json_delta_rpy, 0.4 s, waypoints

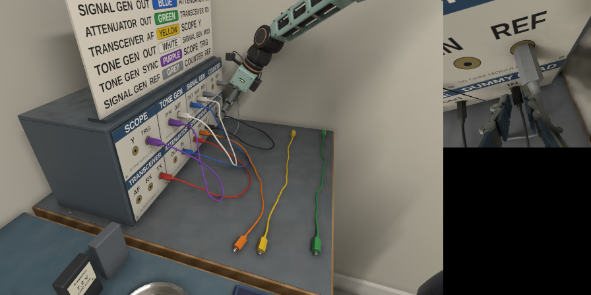R 767 -201 72, 49 15 -86, 30 -95 1, 23. Camera 235 477 440, 54 -67 -51, -79 -62 -3

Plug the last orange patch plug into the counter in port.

{"arm": {"position": {"x": -66.6, "y": -14.1, "z": 58.0}, "rotation": {"roll": 0.1, "pitch": 0.2, "yaw": 1.6}}}
